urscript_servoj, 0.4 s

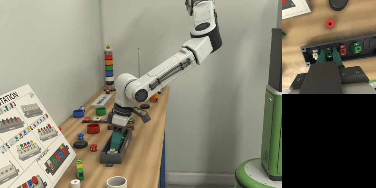R joints -96 70 111 60 -90 -50 35, 654 467 33, 25 0 -97, 0 -100 0, 26. Torso joints 540. Base. Camera 435 1451 459, 12 -97 -23, -99 -12 -3
servoj([-1.6716, 1.2163, 1.9372, 1.0509, -1.5773, -0.8779, 0.6069])
rq_move(185)
set_torso([0.540])
set_base([0.000, 0.000, 0.0000])

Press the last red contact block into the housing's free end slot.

servoj([-1.7051, 1.3032, 1.9315, 1.1639, -1.5904, -0.9229, 0.5388])
set_torso([0.541])
set_base([0.000, 0.000, 0.0001])
